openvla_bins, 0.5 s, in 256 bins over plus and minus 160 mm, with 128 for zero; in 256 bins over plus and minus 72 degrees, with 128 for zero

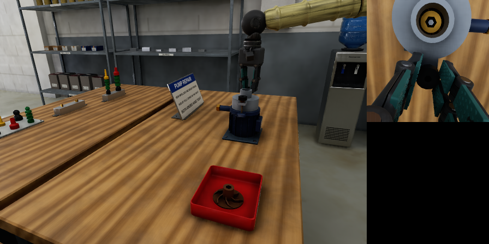R 257 -137 919, 3 93 37, -80 -20 56, 26. Camera 390, -3 -93 -36

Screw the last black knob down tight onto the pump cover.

128 128 128 129 173 147 46
